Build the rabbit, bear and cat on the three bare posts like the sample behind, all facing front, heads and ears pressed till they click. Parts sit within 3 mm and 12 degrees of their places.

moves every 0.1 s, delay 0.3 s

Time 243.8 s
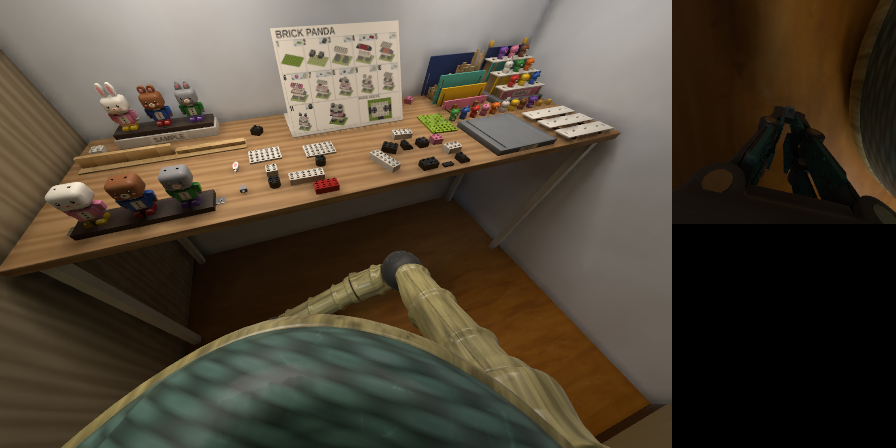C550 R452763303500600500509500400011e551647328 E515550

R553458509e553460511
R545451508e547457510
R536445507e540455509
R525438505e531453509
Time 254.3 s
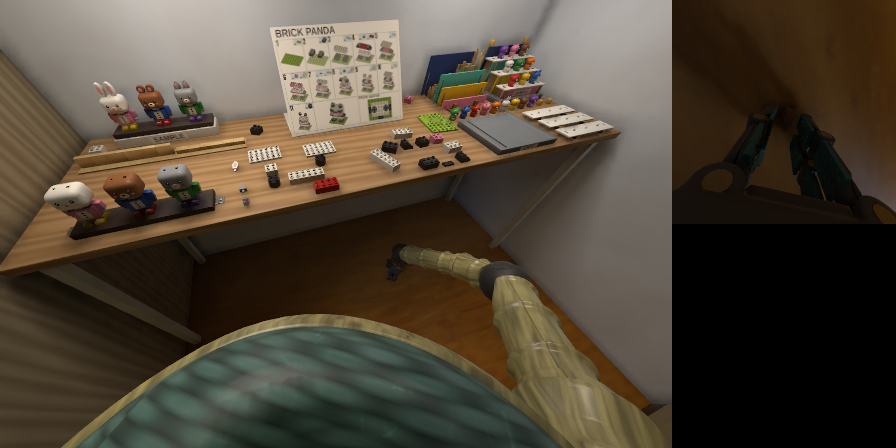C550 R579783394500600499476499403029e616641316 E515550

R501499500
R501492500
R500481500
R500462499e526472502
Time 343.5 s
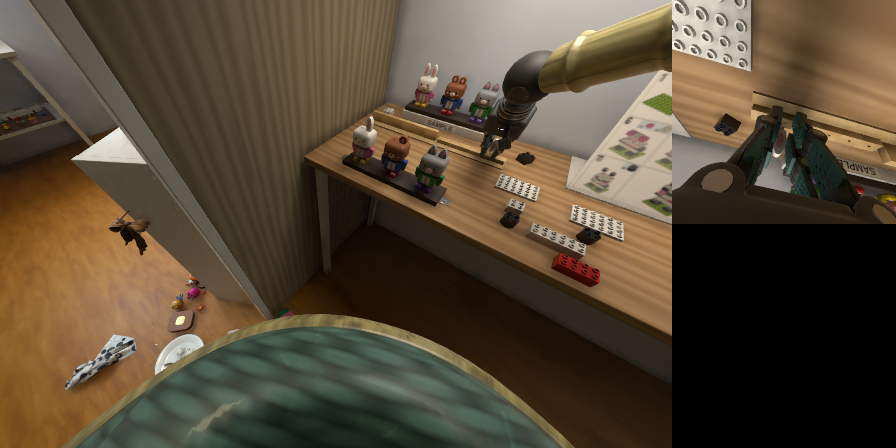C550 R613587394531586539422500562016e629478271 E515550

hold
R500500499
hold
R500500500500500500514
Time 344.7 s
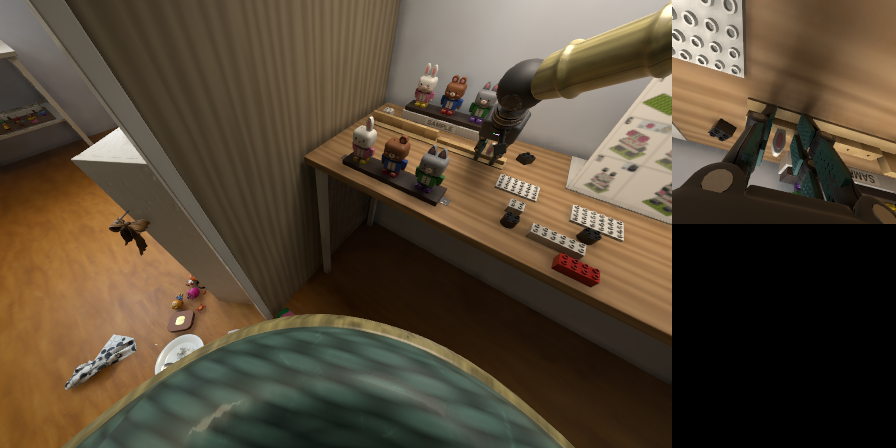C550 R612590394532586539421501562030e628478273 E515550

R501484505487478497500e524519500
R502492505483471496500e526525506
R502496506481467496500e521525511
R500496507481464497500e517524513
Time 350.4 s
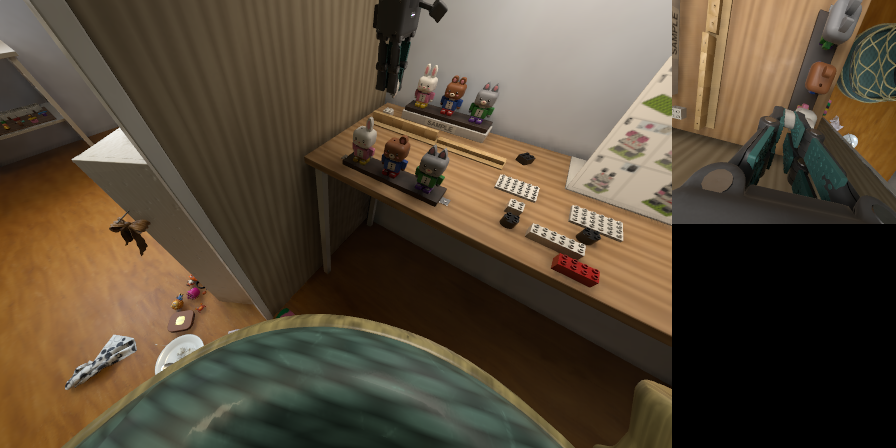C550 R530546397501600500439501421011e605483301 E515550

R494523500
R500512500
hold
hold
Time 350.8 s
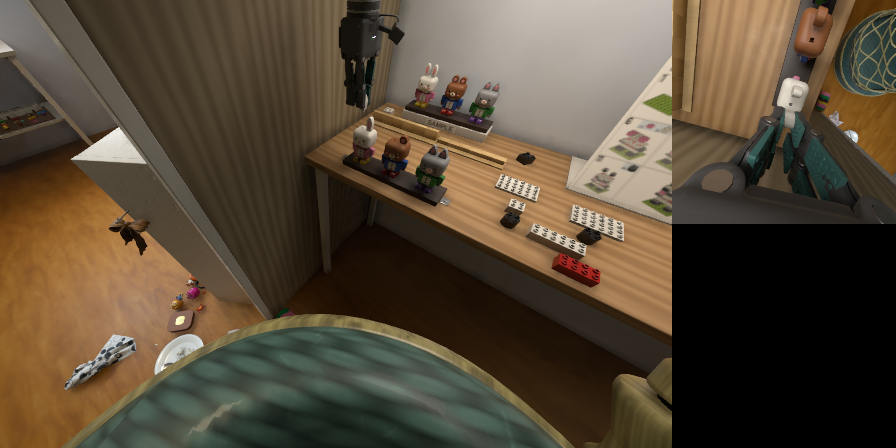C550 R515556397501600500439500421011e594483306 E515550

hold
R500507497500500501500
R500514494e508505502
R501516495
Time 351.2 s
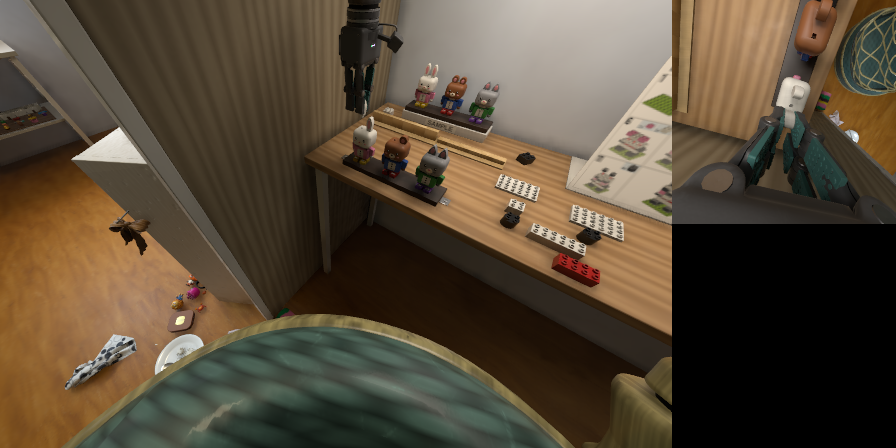C550 R515558397500600500439500421011e594484307 E515550

R501513498499501501500
R500512500
R500512500500500500500
hold
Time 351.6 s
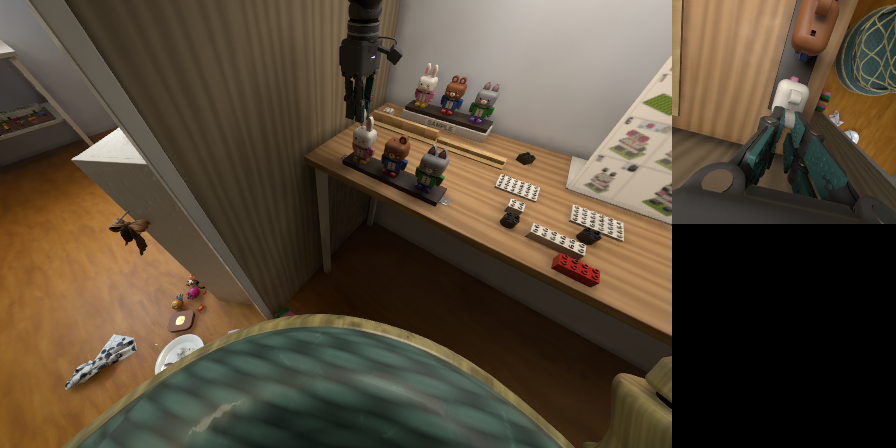C550 R516563395500600500439500421011e596485307 E515550

hold
R500502500
R500499500
R500498500
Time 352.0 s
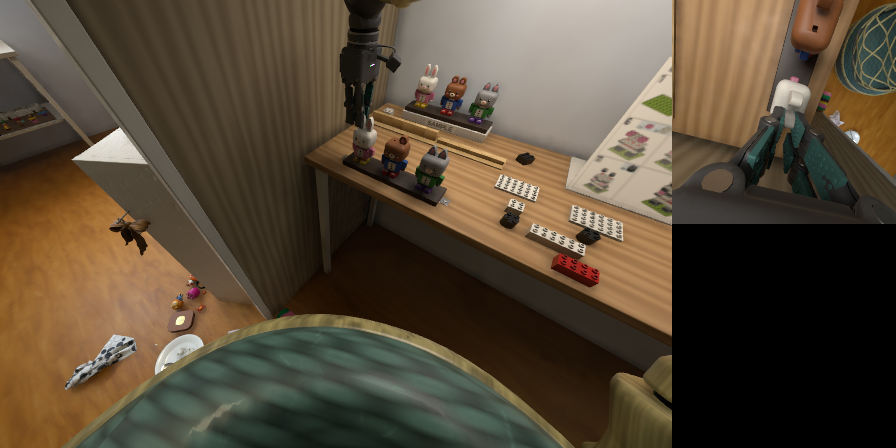C550 R516566395500600500438499421011e596486308 E515550

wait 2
R500499500500500500511
R500498500
R500492500
R500484500500500500512
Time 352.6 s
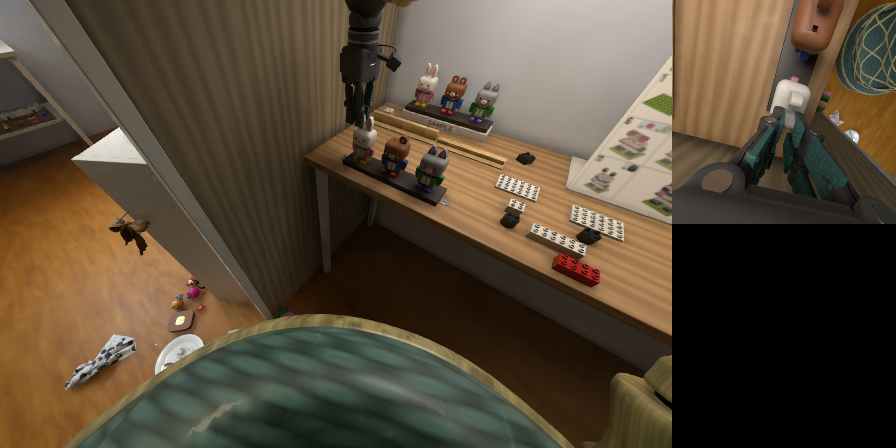C550 R516566395499600500438499421011e597486308 E515550

R504469501e500495494
R511458505500498499500e502495493
R526460513500491499500
R540470520501485498500
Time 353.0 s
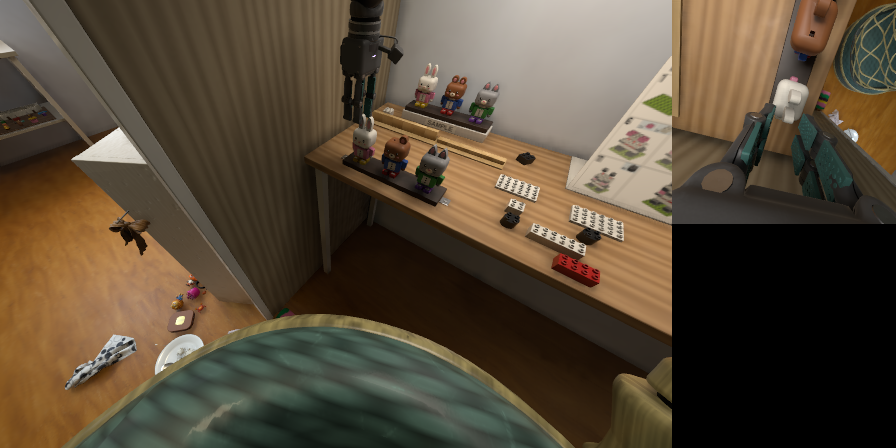C550 R516561395499600500438499421034e596485307 E515550

R549483525501480497500
R552490526501477496500e520515505
R553493527501476495500e520517506
R554494528501475495500
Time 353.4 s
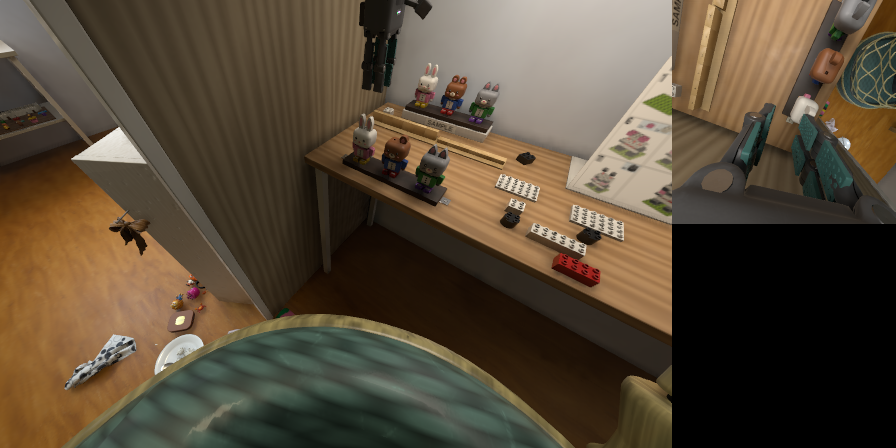C550 R529545402501600501451501413034e600484305 E515550

R553493527500475495500
R553493527500476495500
R554494527500476495500e512515507
R554494527500475495500e510516509
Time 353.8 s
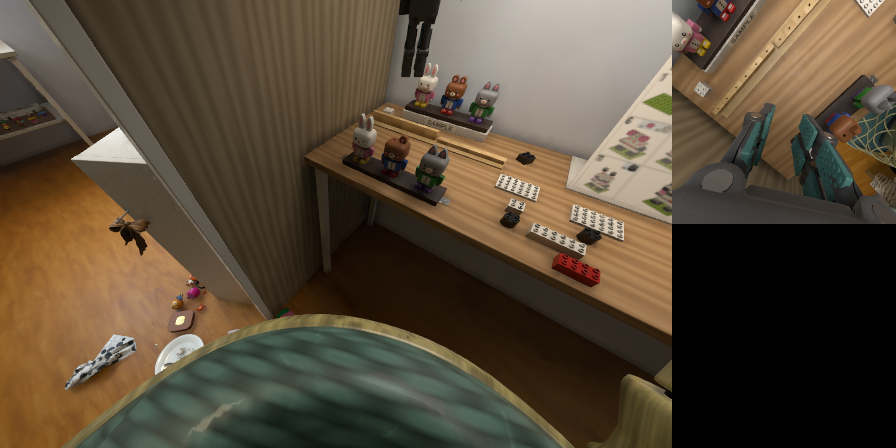C550 R552542414506600503486504401034e608491307 E515550

R554494527499475495500e506515509
R553493527499477494500e502514510
R550493526500482495500e499513511
R545495523500487496500e497513512
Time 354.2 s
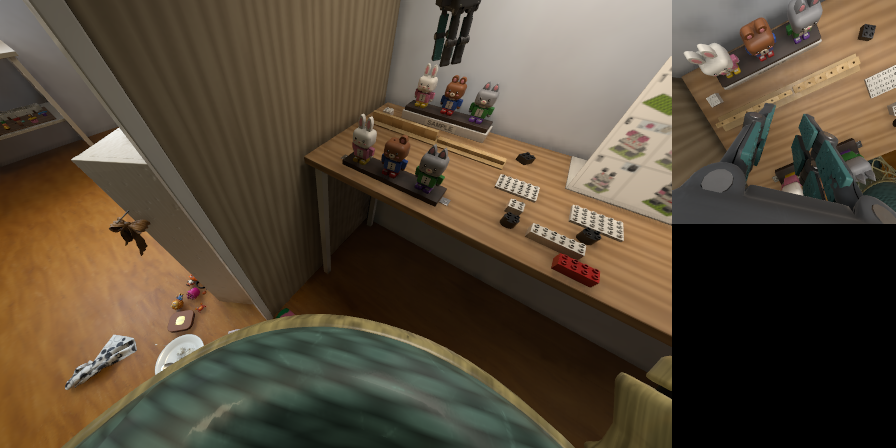C550 R575539425511599506522503403034e613497310 E515550

R533496517
R520497511500498499500
R508498505
R502500502
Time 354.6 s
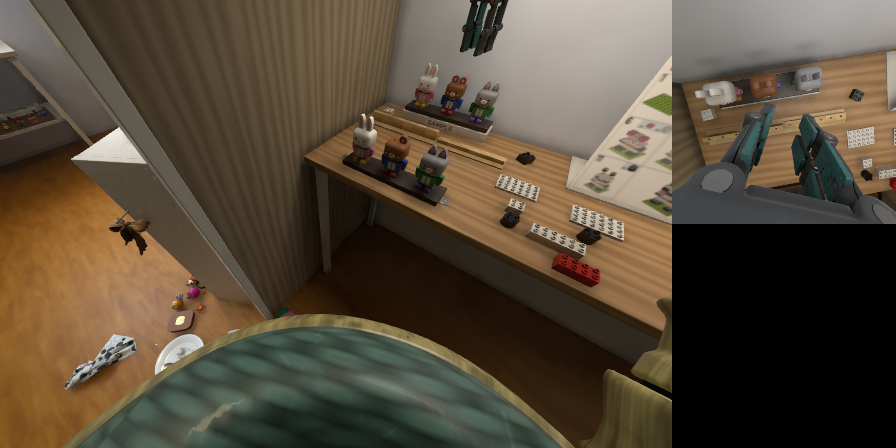C550 R595536435514599507544500410034e613503315 E515550

hold
hold
hold
hold
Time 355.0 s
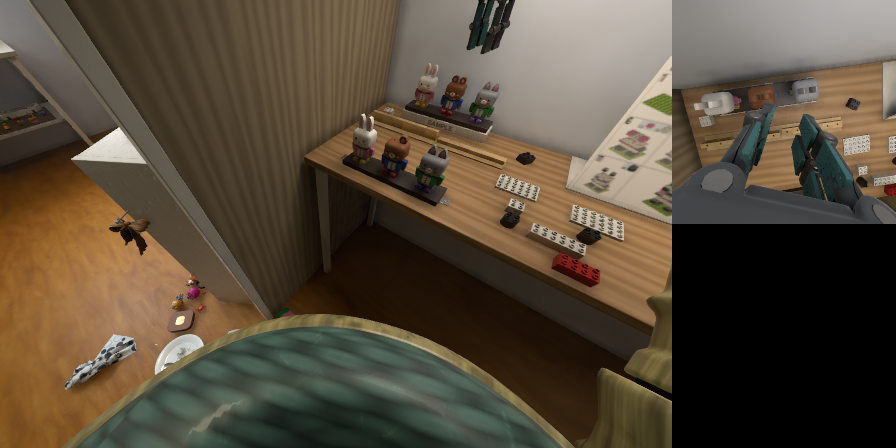C550 R600536438515599508546500411034e611505317 E515550

R495500492
R489501483
R480500467
R472501454501503500500e529482466
R466502444501509502500e529482462
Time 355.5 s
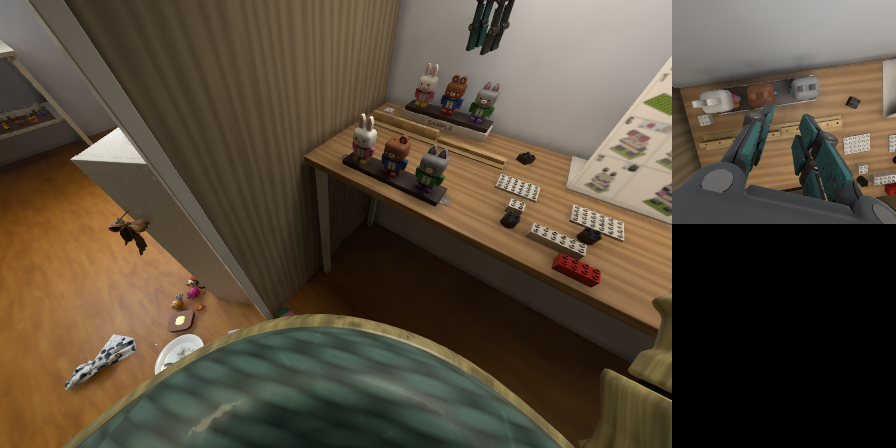C550 R599536435515599508546500411034e612504316 E515550

R462502439501515504500e524481462
R460503437500519505500e520481463
R460502436500521505500e516482465
R460503437500523506500e512482466
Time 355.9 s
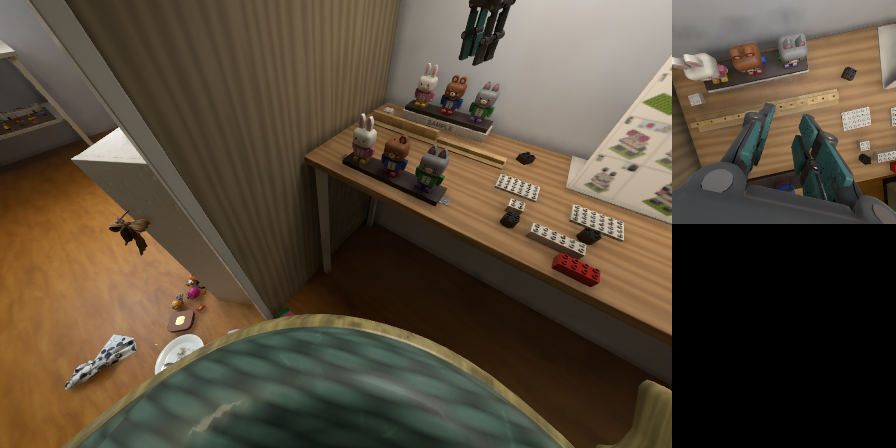C550 R586537415515599508538502407034e623497302 E515550

R461503437500523506500e509482467
R460502437499522505500e506482468
R460502437499522505500e502482469
R460503438499523505500e499482469
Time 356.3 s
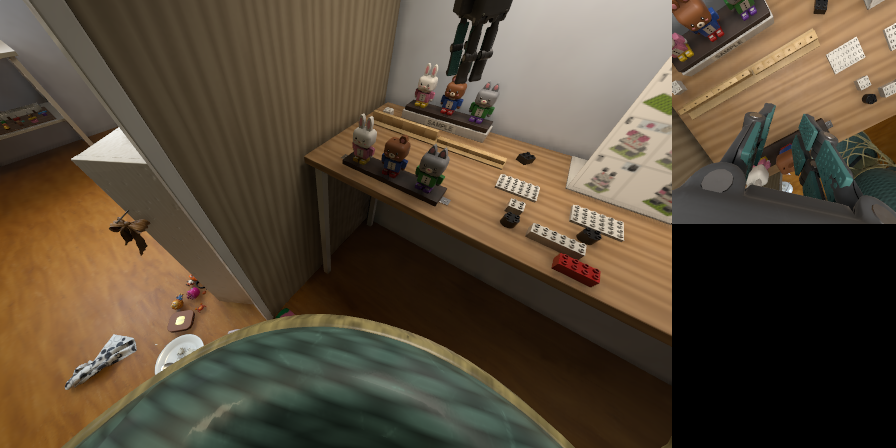C550 R569539388510599506507506400034e631488286 E515550

R461503437498523505500e497481469
R461502437498523505500e494480470
R461502439498522504500e492480470
R462502442498518503500e490482472
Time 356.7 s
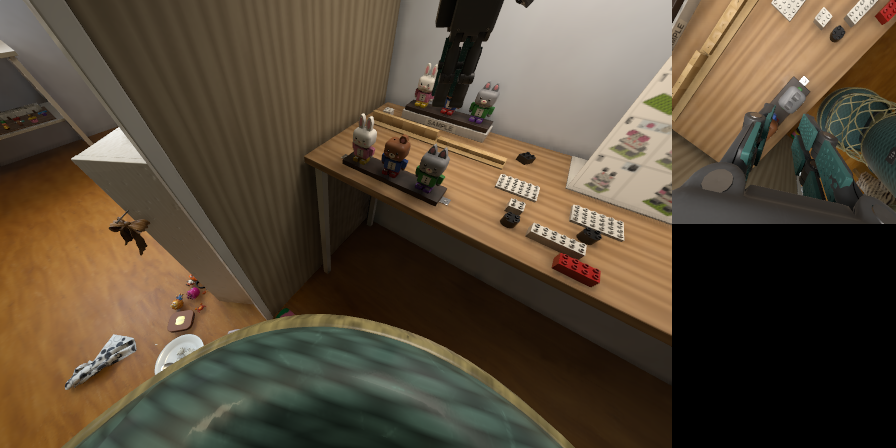C550 R555540364506600504477506403034e632480272 E515550

R466502448498513503500e490484476
R475501462498507502500e494490484
R485500477499503501500e501500497
R493500490e504504503
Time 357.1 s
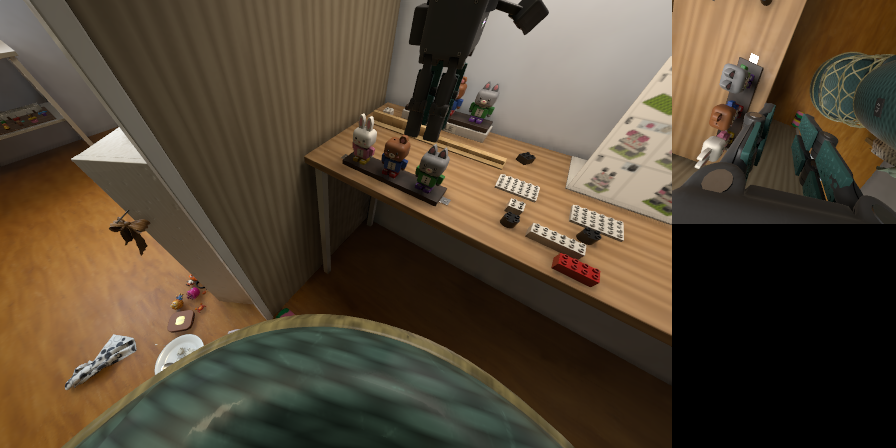C550 R537541334502600501447502415034e629471259 E515550

R498500498
hold
hold
hold
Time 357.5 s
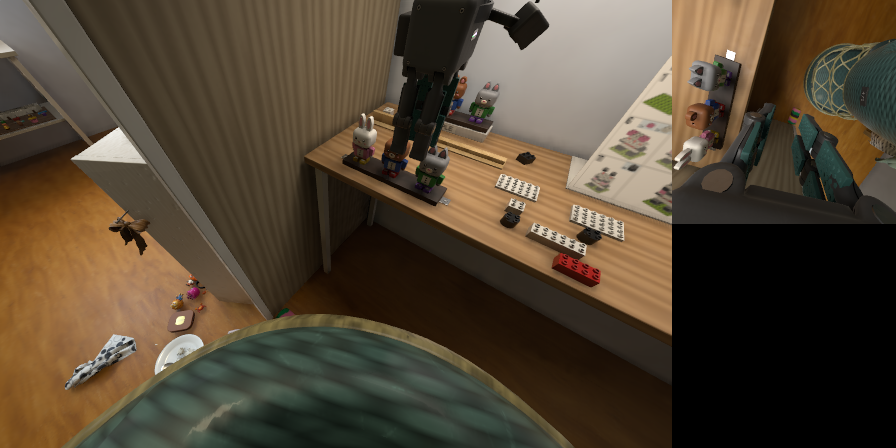C550 R531542326500600501443501418034e628470255 E515550

hold
E494500
R499500500 E477501
E450501
E420502
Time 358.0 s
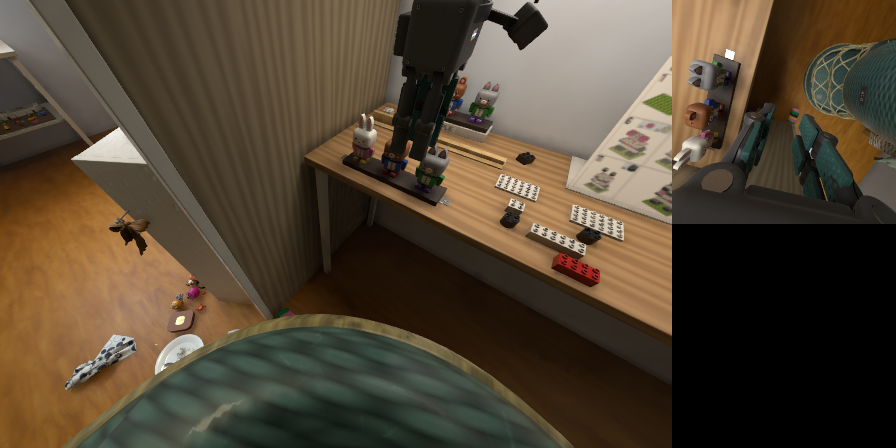C550 R531542326500600500443500418034e628470255 E515550

E391502
E367503
E349503
E339504
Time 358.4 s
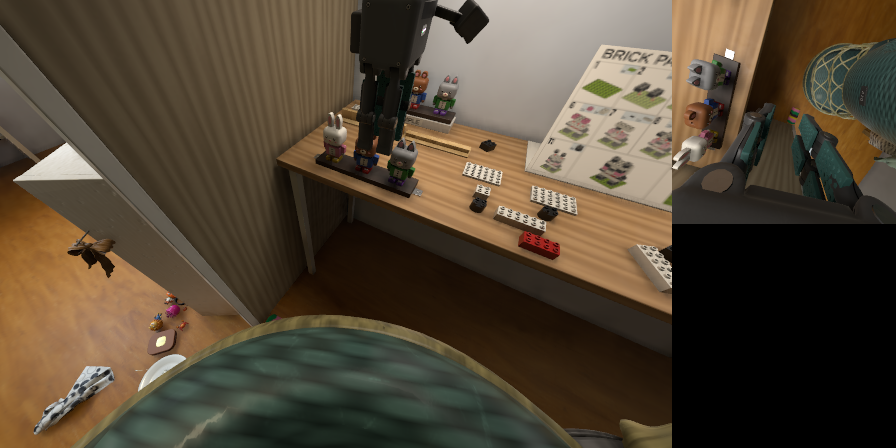C550 R514541329500600500458500409034e622470276 E505550

E337504
E342503
E356503
E377502
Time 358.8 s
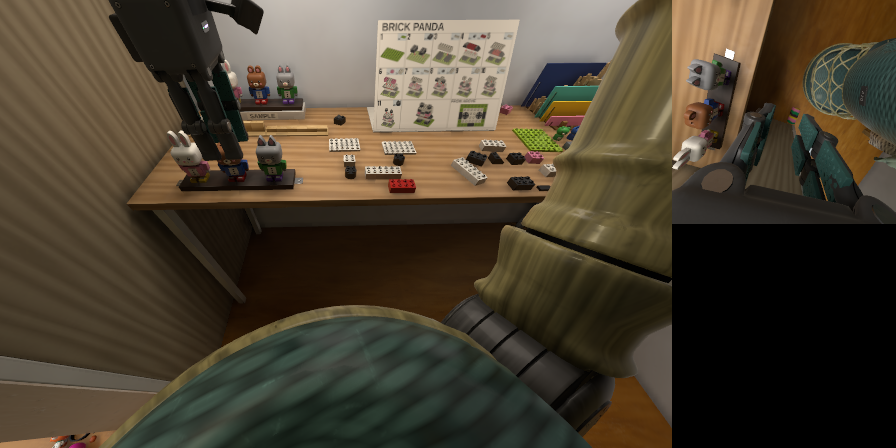C551 R463541321500600500509500400034e582469329 E475551

E404502
E435501
hold
hold
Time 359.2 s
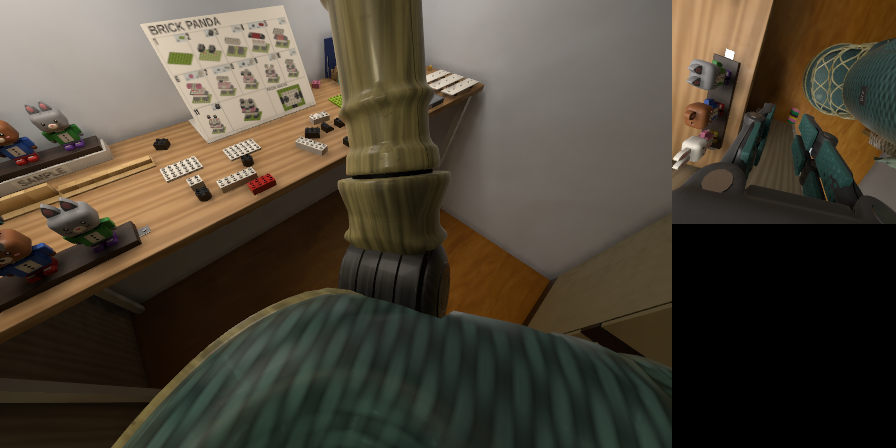C552 R415541277500600500569500428034e503469357 E437552

hold
hold
hold
hold
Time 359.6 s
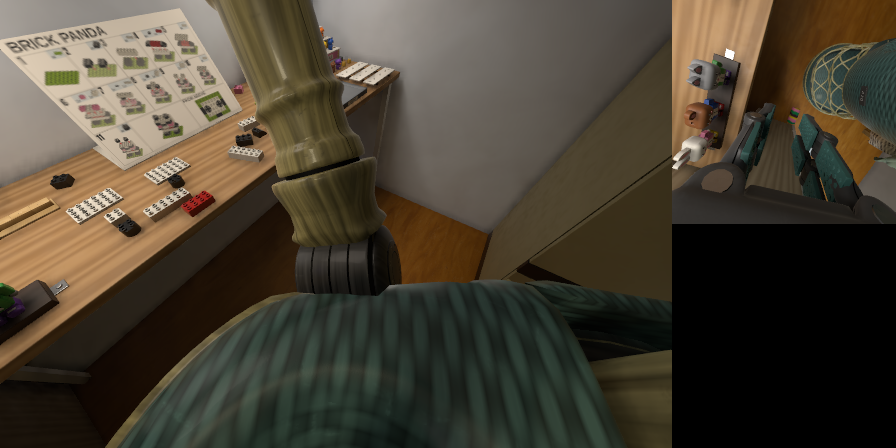C552 R405541250500600500587500450034e467469352 E420552

hold
B500500501
B499500506
B498500512
B496500520
B495500527
B494500533
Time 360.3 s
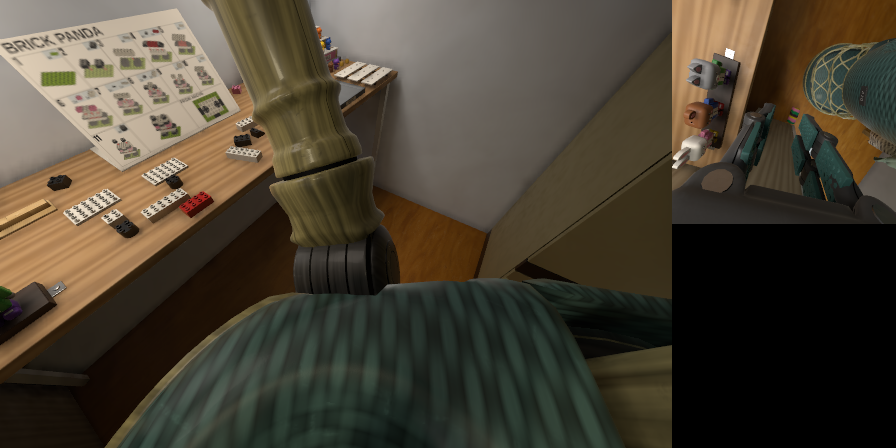C552 R405541249500600500587500450034e466469352 E420552

R500500499 B492500539
B491500546
B490500552
R499500499 B489499557
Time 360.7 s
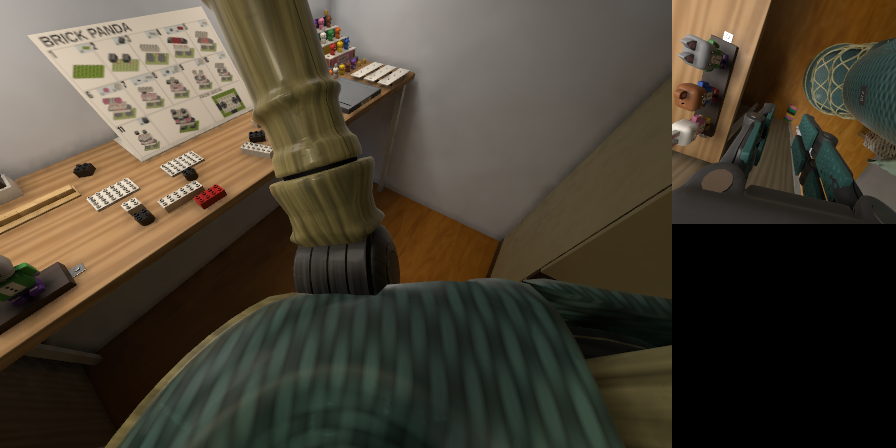C552 R405541249500600500587500450034e467469352 E420552

B488499562
B487499566
B486499570
B486499574
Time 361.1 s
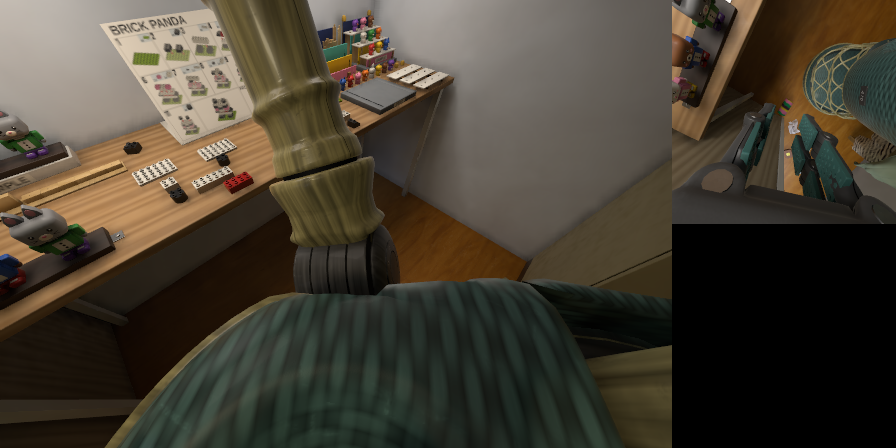C552 R405541249500600500587500450034e467469352 E420552

B485499578
R500500499 B484499581
B484499583
B484499583
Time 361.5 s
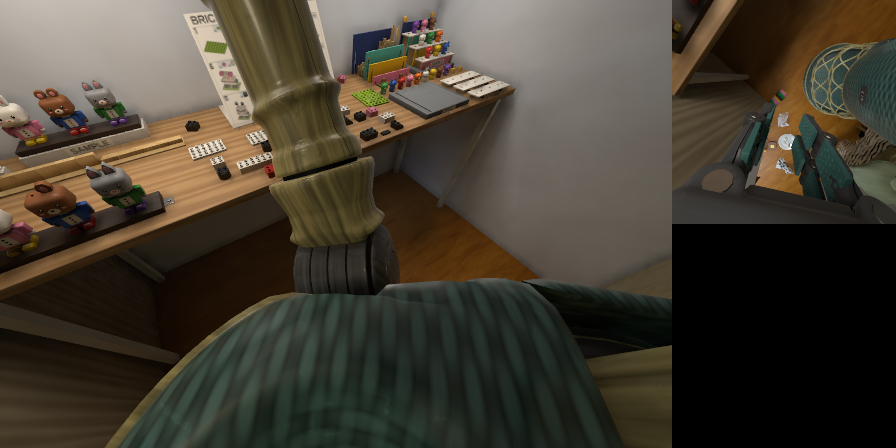C552 R405541249500600500587500450034e466469352 E420552

B484499584
B484498584
B484498585
B484498583
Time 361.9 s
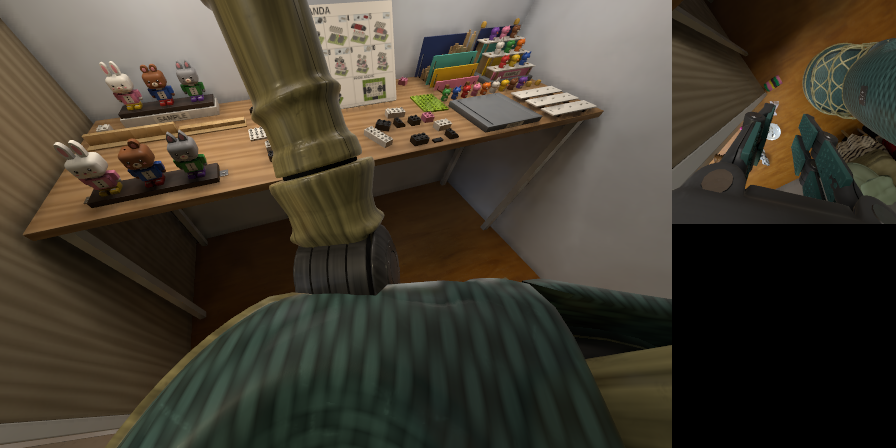C552 R405541249500600500587500450034e467469352 E420552

B484498581
B484499579
B485499576
B486499574
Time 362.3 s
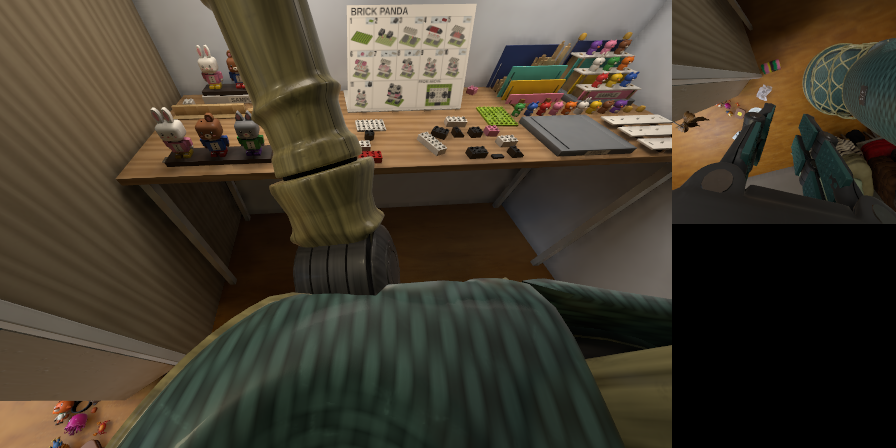C552 R405541249500600500587500450034e467469352 E420552

B487499571
B487499567
B488499561
B489499557
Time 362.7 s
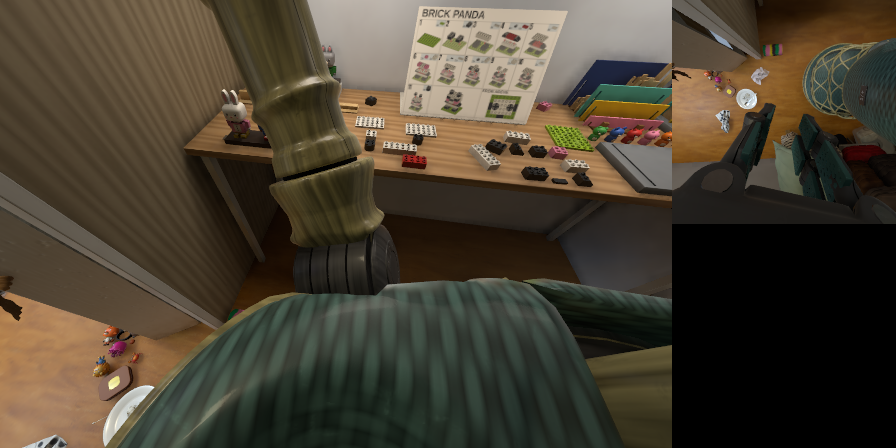C552 R405541249500600500587500450034e467469352 E420552

B490499551
B491499546
B493499539
R500500501 B494499533
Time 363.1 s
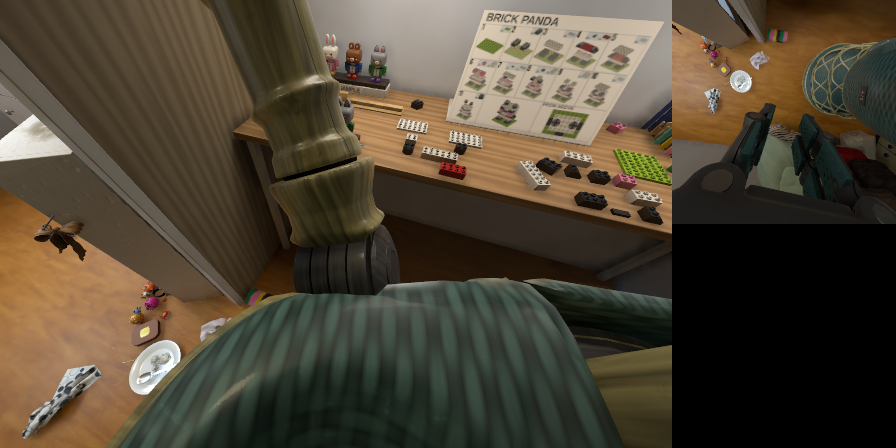C552 R405541249500600500587500450034e467469352 E420552

B495499527
B496499520
B498499512
B499499506
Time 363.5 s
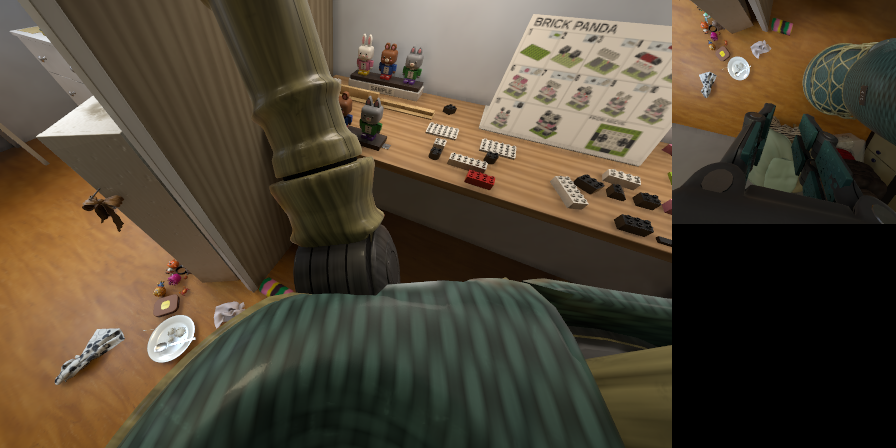C552 R405541249500600500587500450034e467469352 E420552

B497499502
B490499500
R501499500 B481499499
B473499497
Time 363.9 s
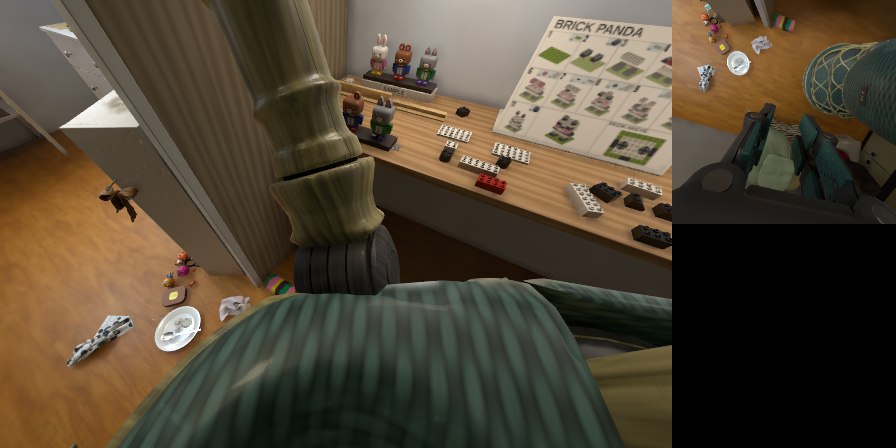C552 R405541249500600500587500450034e467469352 E420552

B465500495
B457500495
B450500497
B444500497
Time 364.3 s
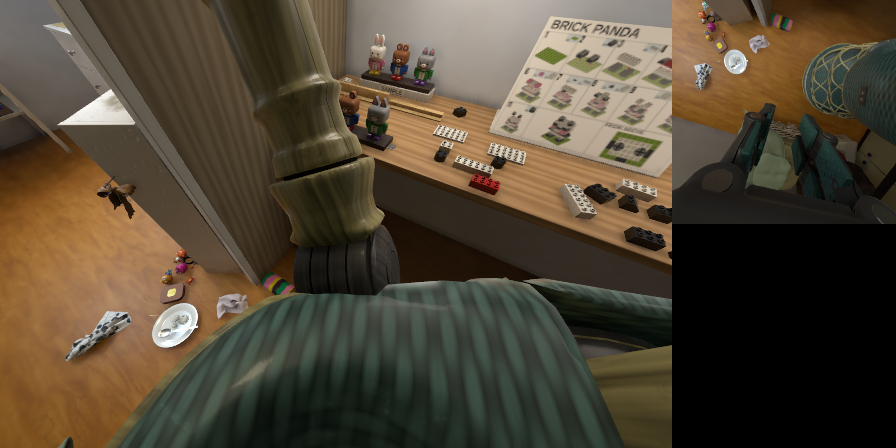C552 R405541249500600500587500450034e467469352 E420552

B439500497
B436501497
B433501497
B430501499
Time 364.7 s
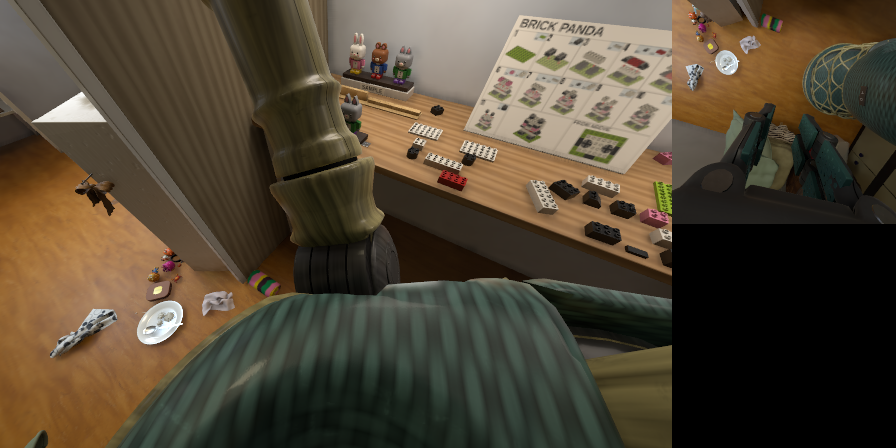C552 R405541249500600500587500450034e470469351 E420552

B429501500
B430501501
B432501501
B433500502
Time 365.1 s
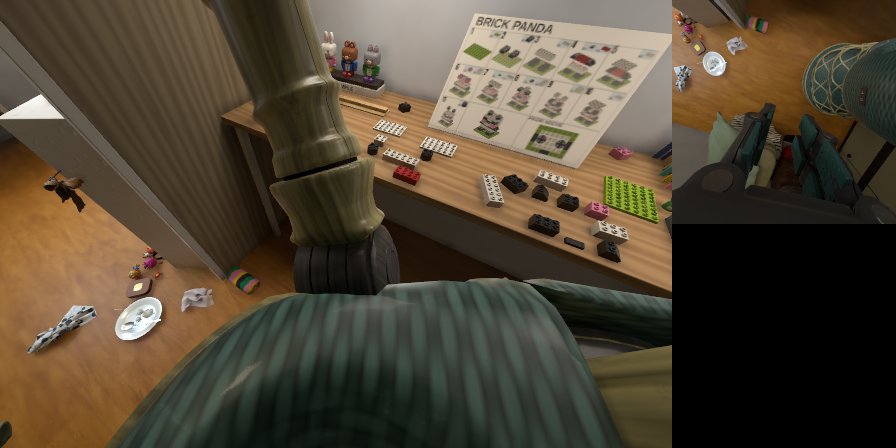C552 R405541249500600500587500450034e471469351 E420552

B437500502
B442500501
B448501500
B453500501
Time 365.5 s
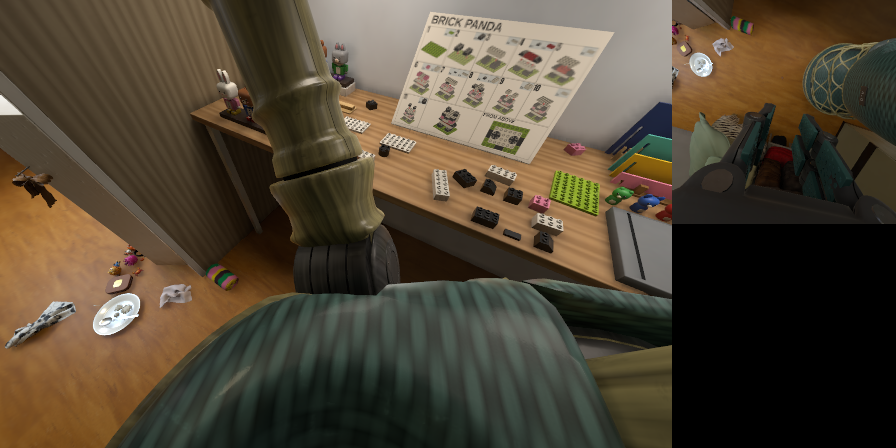C552 R405541249500600500587500450034e467469352 E420552

B461500503
B469500501
B477500500
B485500500
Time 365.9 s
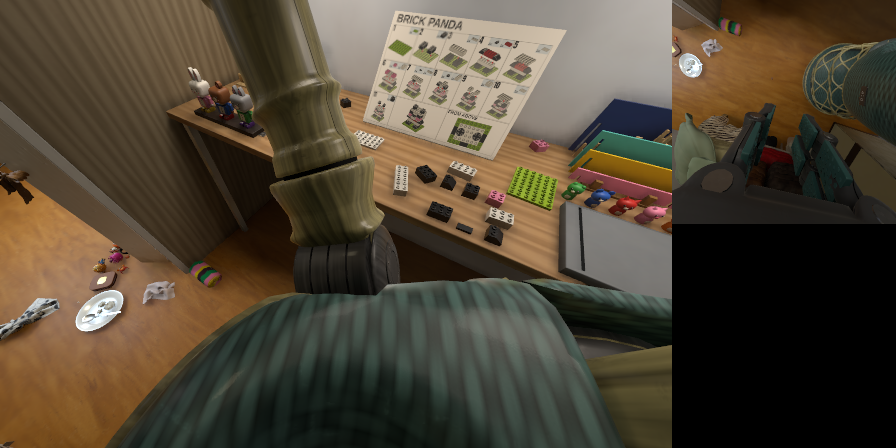C552 R405541249500600500587500450034e466469352 E420552

hold
hold
hold
hold
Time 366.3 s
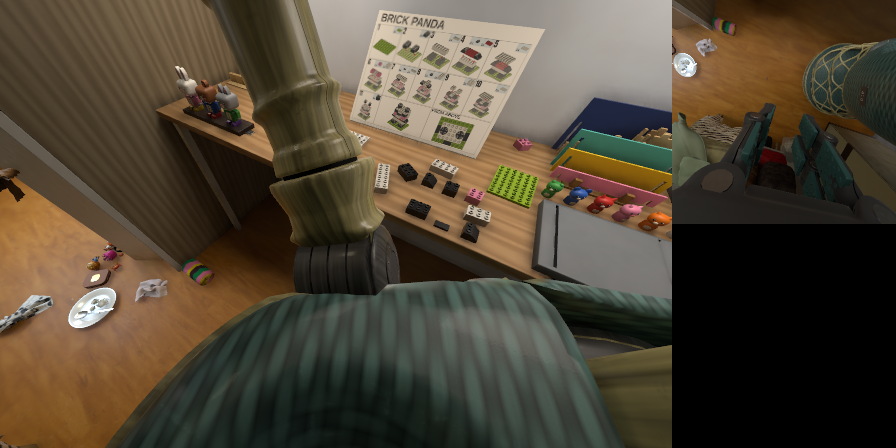C552 R405541249499600500587501450034e466469352 E420552

hold
hold
R496509498498502494500
R493517496496505488500
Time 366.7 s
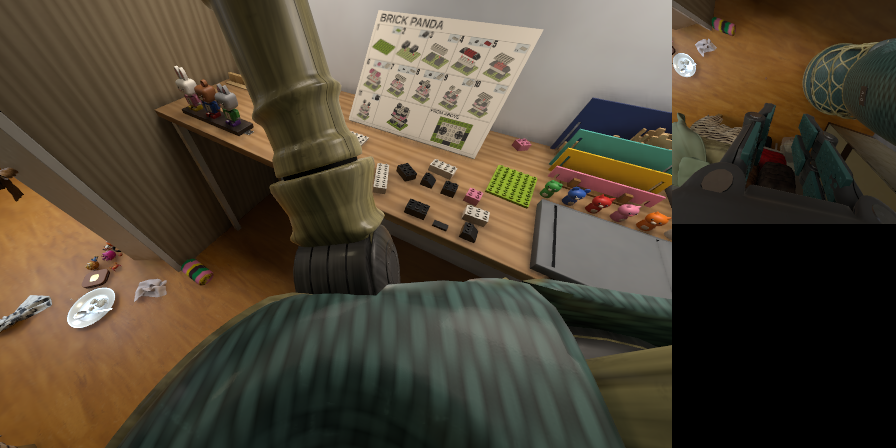C552 R405541249500600500587500450034e467469352 E420552

R488523496494507485500
R489524496493508484500
R488525495492509482500
R485527493492510480500e460528505
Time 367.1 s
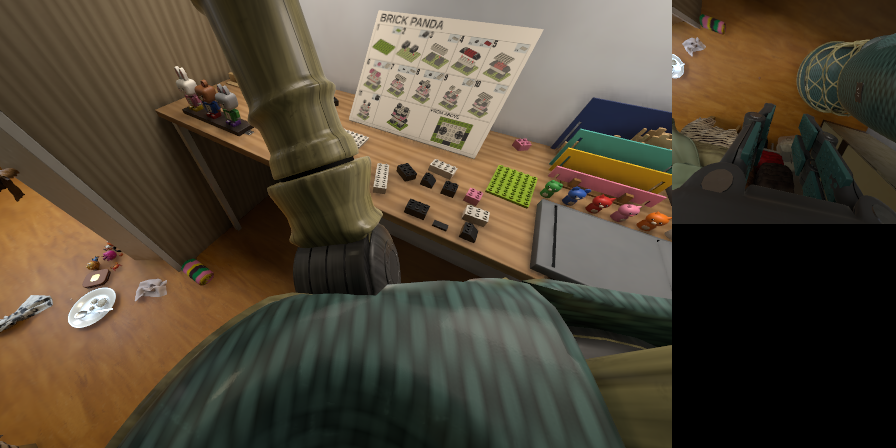C552 R403544249508600497585491447034e462471352 E420552

R483530492492511479500
R482531493491512478500
R480533493491513477500
R477535492491514477500
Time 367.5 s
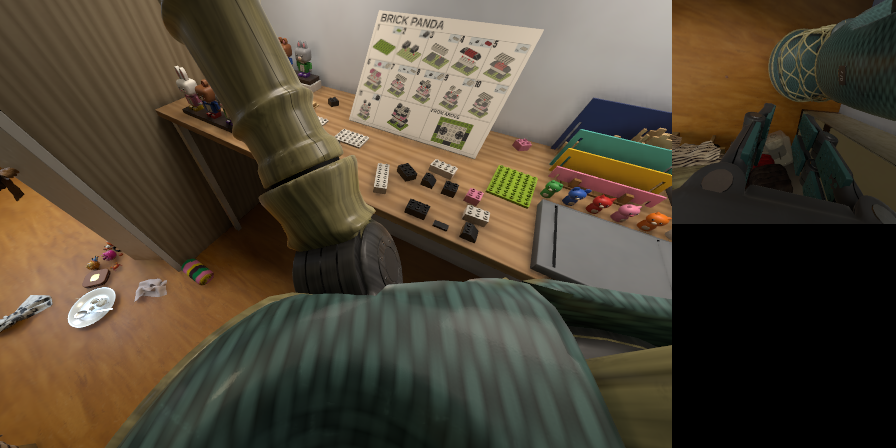C552 R399554247530594486573468440034e447480353 E420552

R475538491491515476500e460547507
R474541492491516476500e462552508
R471545493492518476500e465555508
R469548494493519476500e469558508
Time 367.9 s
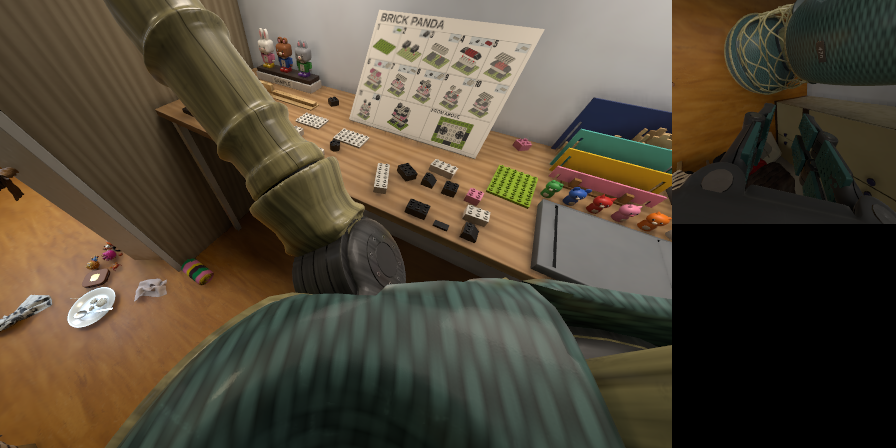C552 R389570243557574464541436435034e429496354 E420552

R468553495493519476500
R467558497493520477500
R467562500495521477500
R467567502496521478500
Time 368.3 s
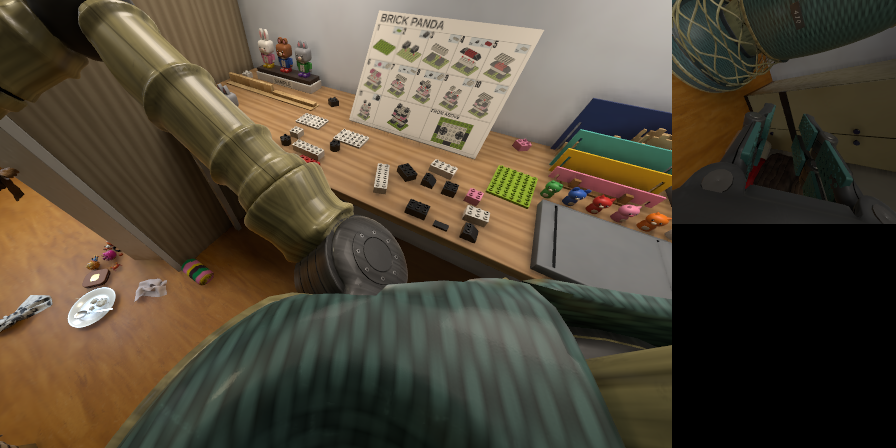C552 R378586240567548444504422437034e413519357 E420552

R469572504497522479500e490567509
R471577506498522479500e495570510
R474581510499522480500
R477584511500522481500
